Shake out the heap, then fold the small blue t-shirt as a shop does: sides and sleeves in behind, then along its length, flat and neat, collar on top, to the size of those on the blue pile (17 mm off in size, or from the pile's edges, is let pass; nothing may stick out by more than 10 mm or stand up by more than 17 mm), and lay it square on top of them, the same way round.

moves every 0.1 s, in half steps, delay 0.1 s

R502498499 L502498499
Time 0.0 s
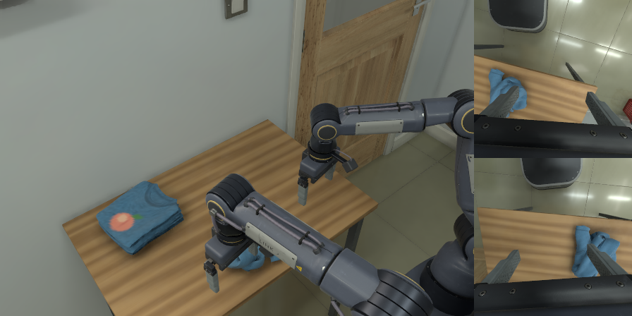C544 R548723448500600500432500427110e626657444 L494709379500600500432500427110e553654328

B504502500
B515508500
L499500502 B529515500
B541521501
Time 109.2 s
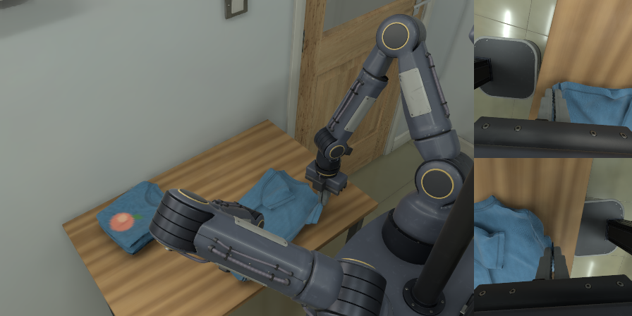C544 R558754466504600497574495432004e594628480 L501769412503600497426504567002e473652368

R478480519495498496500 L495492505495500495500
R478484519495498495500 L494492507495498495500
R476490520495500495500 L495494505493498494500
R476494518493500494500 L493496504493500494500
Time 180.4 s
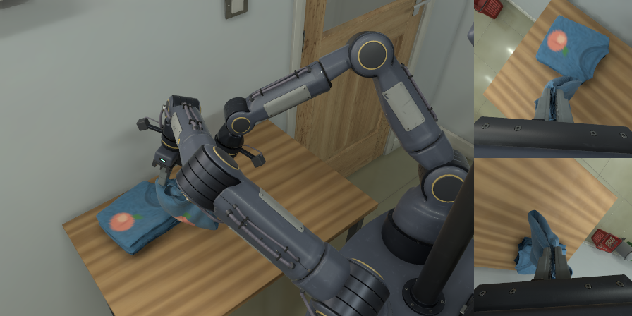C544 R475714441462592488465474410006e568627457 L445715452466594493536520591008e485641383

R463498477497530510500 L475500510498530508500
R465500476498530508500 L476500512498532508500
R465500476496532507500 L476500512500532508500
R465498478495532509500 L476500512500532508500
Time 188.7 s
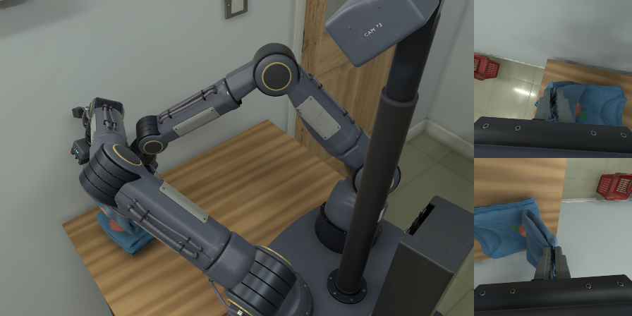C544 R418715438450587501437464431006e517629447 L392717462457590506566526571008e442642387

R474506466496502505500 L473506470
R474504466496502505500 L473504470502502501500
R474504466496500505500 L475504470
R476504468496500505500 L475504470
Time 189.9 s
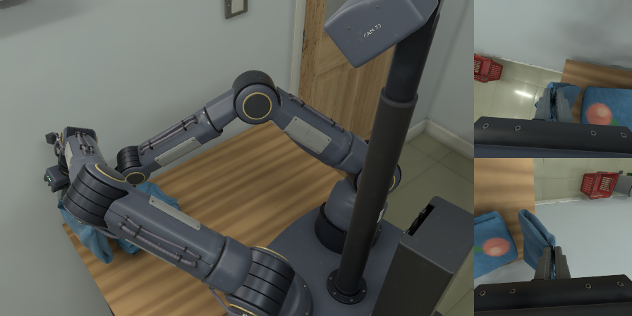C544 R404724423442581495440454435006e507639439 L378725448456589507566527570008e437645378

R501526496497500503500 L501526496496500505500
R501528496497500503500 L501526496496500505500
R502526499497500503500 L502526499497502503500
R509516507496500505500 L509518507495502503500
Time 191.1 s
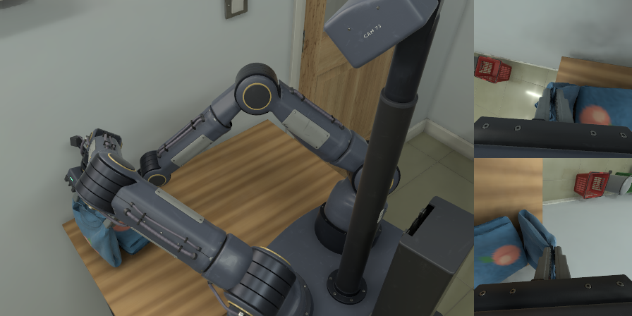C544 R411732430437577490443445439006e509639446 L384734455448586500563538567008e439648388

R522504518 L522504518496500505500
R519504520497500503500 L519504520496500505500
R520504518495500505500 L520502518495500505500
R521504520495500505500 L519504520495500505500
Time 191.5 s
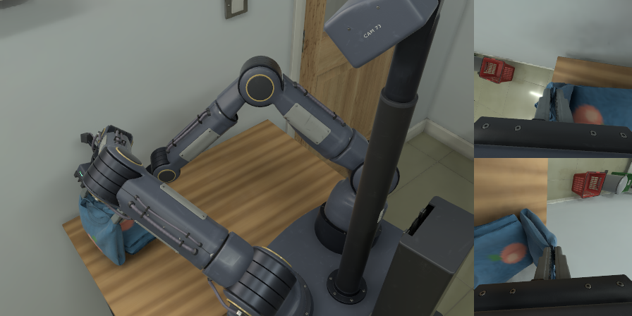C544 R415733434434574487445441441006e512637453 L389735459445584496562543566008e441650395

R521504520495500505500 L519502520496500505500
R521504520495500505500 L520504518496500505500
R520504516 L519504515495500503500
R514502510497500503500 L512502509
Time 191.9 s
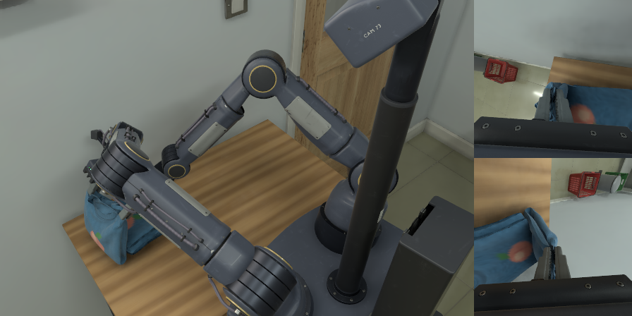C544 R419735439432572485447438443006e514637459 L392737463443582494560547565008e443651400

L507498504
hold
L502498499499502502500
hold
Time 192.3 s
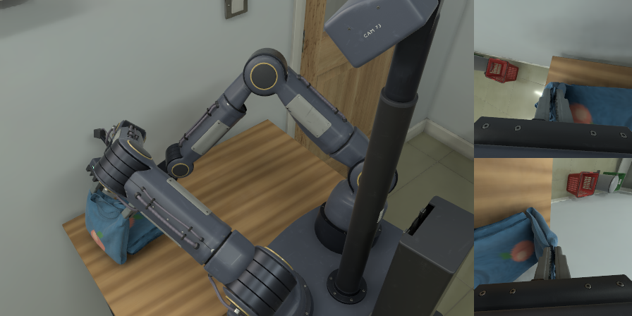C544 R420735439432571484447437443006e514637461 L393737464443582494560547565008e444651401

hold
L502498501500500500500
hold
R505500504 L505500504499500502500
R510504509 L511504507497500503500
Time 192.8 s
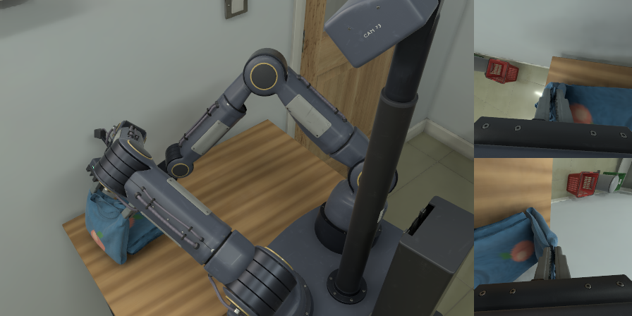C544 R420735439432571484447437443006e515638461 L393737464443582494560547564008e444651401

R515506512498500501500 L515506512495500505500
R517508515497500503500 L517508515495500505500
R517508515 L517508515495500505500
R517508515498500501500 L515508514495500505500
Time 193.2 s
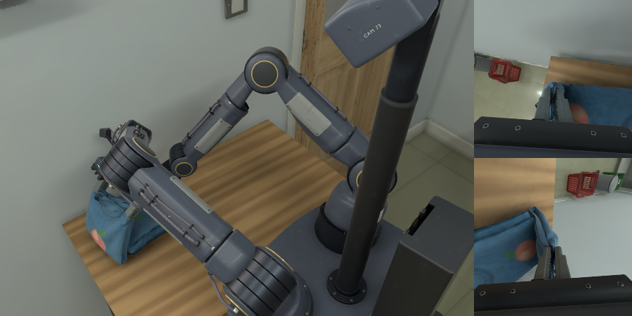C544 R422737442431570483448435444006e516638465 L395739467441580491559551563008e446653406

R517508515498500501500 L515506514494500507500
R517508515497500503500 L515508512
R517508513 L517508515495502505500
R517508515 L515508512495500505500e507520521
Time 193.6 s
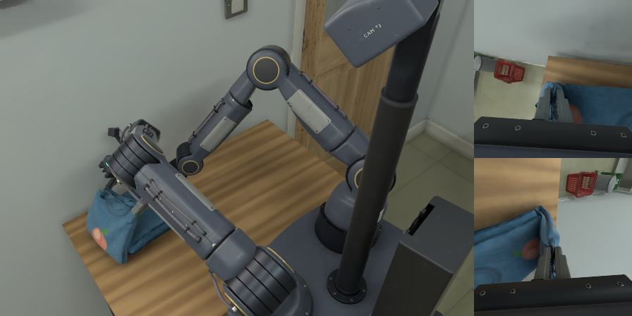C544 R425739445430569482449434445006e518640470 L398740470438578488557555561008e448656410

R517510515497500503500 L515510512495500505500
R515512514 L513510512496500505500
R515514512497500503500 L515512514496502505500
R514514510497500503500 L513512512496500505500
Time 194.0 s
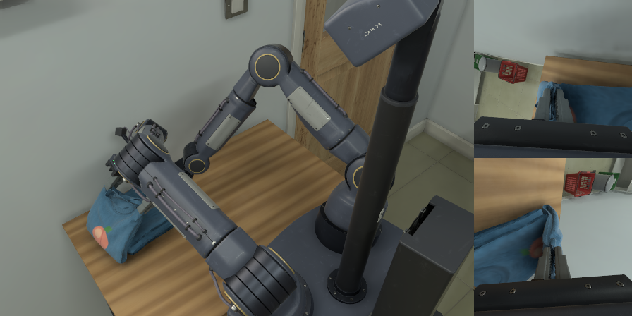C544 R428741448429568481450432446006e519641474 L400743472436575486555558560008e450659413

R515514512495500505500 L514512510497500503500
R513512512 L513512512497500503500
R515514512497500503500 L513512512495500503500
R514514510497500503500e505518520 L514512510495500505500
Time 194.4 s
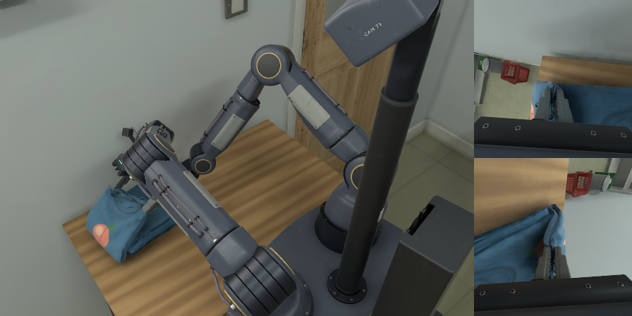C544 R431744451427565479452430448006e521646481 L403746475434573484554561558008e453663419

R513514512495500503500 L514512510
R513512512495500503500 L513512512497502503500
R513512512496502505500 L511512511496500505500
R514514510 L512512509495500505500
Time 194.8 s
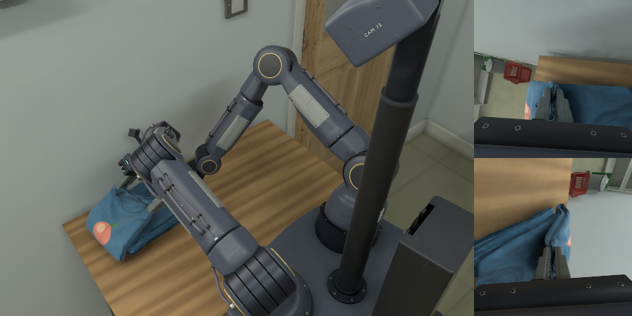C544 R433748454426563477453427450006e523649485 L406749478432571482553564556008e455667422

R514516510497500503504 L512512509495500505500
R513514512 L512512509494500507500
R513514512497500503500 L512514509494500507500
R512514509497500503500 L512512509495500505500
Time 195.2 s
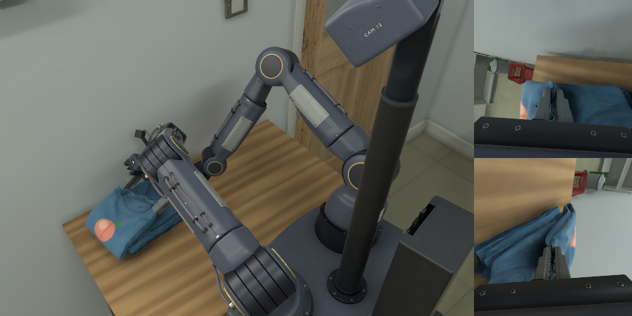C544 R436751456425561477455425451006e524653489 L408752480430568480550568554008e458670425

R512516509 L512512509495500505500
R512514509498500501500 L512514509495502505500
R511508507498500501500 L509510507496502505500
hold
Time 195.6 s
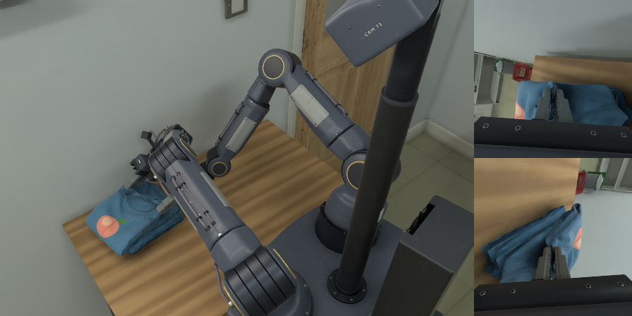C544 R438754459424560475456424452006e526657493 L410755482428565477548571551008e462676429

hold
R501500496 L501498496
hold
hold
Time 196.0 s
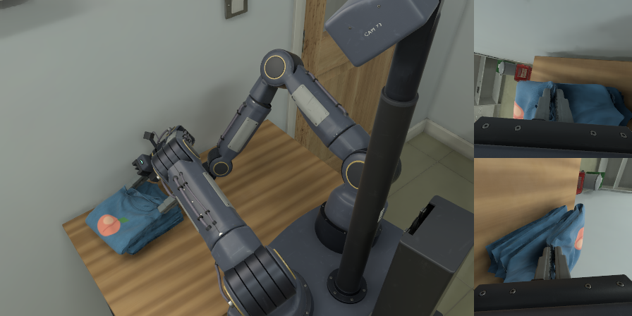C544 R438755459423559475456423453006e527658494 L410755483427564477547572551008e463677430

hold
R501500498
hold
hold
R501498498
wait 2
R504502501499500502500 L504502501
R505506504 L507506504498500501500
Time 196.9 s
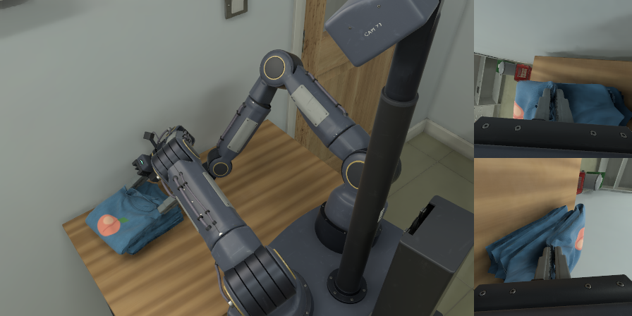C544 R438755459423559475456423453006e527658495 L410755483427564477547572551008e463677430

R509510505 L509508507497500503500
R509510507498500501500 L507508506497500503500
R509510505 L507508504497500503500
R507508506 L507508506
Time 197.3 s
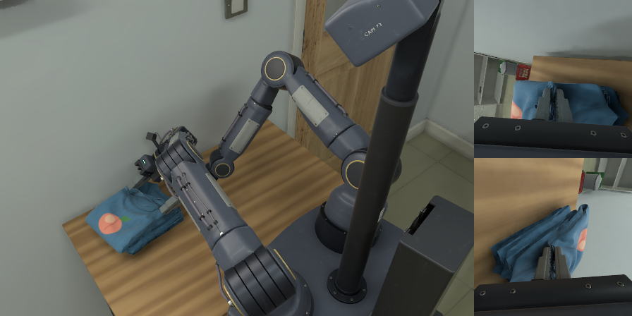C544 R440757461423558474457423454006e529662498 L412757484426563476546574549008e465681432

R504504501
R502502501
L502500499
hold
R502498499500500500526 L502500499500500500524
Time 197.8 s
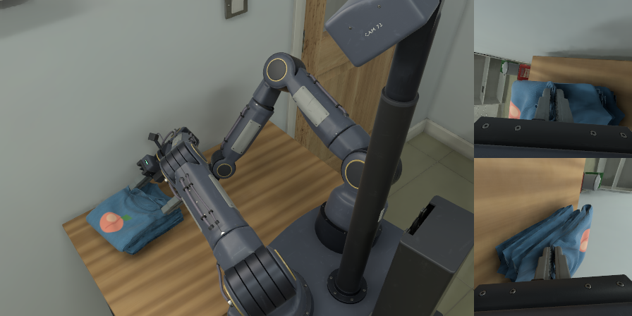C544 R440758461423558474457422454006e529663498 L412758485425562475545575549008e466682433

hold
L502498499
R501496498
R501494498 L501496498
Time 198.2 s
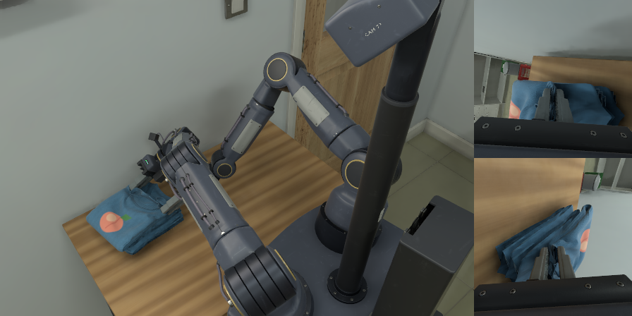C544 R440757461422557474458422454029e530662498 L413758485425561475545575549021e467682433

L501496498
R500498500 L501500498
L501498498
hold
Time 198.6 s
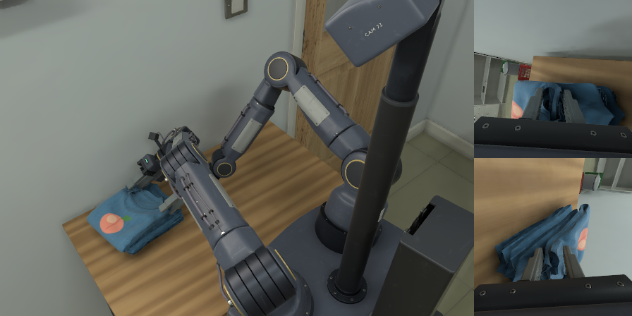C544 R440757462423558474457422454032e530662498 L412757485425561475545575549032e466682433

R501498496
hold
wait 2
R505498504 L507500504
R511498507 L512500508
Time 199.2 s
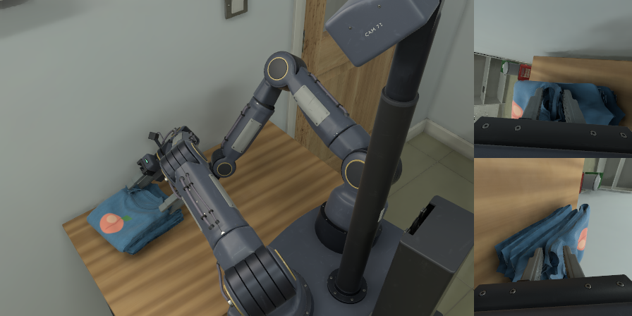C544 R440757461423558474457422454032e530662498 L412757485425561475545575549032e466682433

R516500511 L518500511
R516500511 L516500511
R515500512 L516500511
R513500512 L516500511
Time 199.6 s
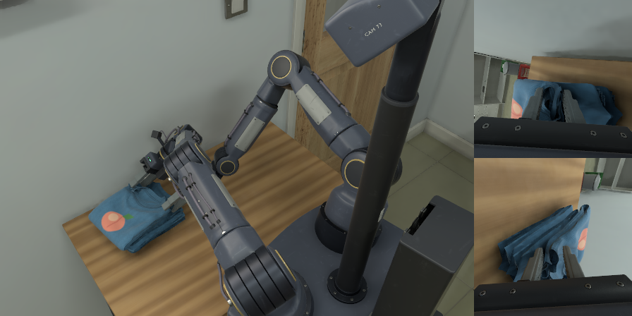C544 R443757464423558474457422454032e534663501 L415757487425561475545575549032e469684434

R514500510 L516500509
R514500510 L516500509
R513500512 L516500509
R513500512 L518500509
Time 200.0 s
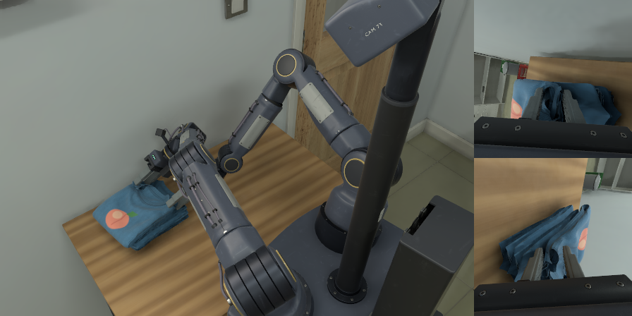C544 R446757466423558474457422454032e538664504 L418757490425561475545575549032e472685436

R513498512 L516500509
R514500510 L516500509501500498500
R514500510 L516500511
R514500510 L516500511
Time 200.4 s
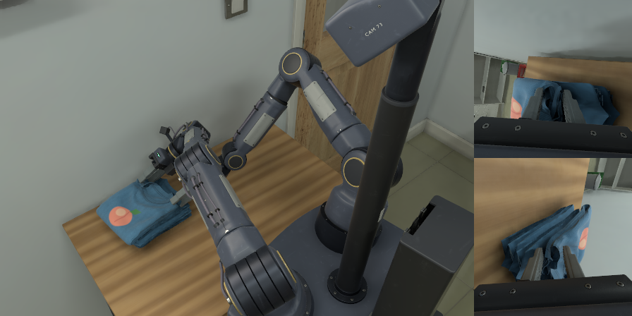C544 R449757469423558474457422454032e542665506 L421757492425562475545575549032e475688437

R514500510e511502505 L514500510
R512500509e511502505 L514500508
R507500506e507502504
Re505504504 L504500499
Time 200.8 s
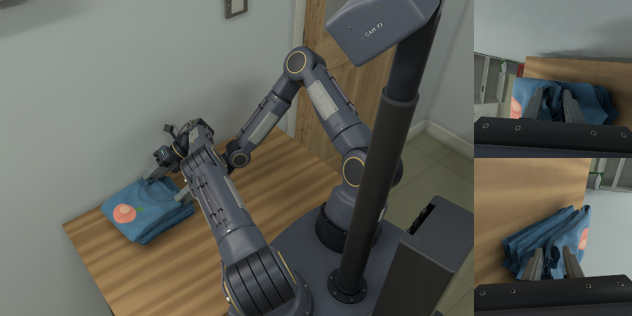C544 R451757471423558474457422454032e544665507 L424757495425562475545575549032e477690438

hold
hold
R495498495 L498500493
R492498490 L492500490
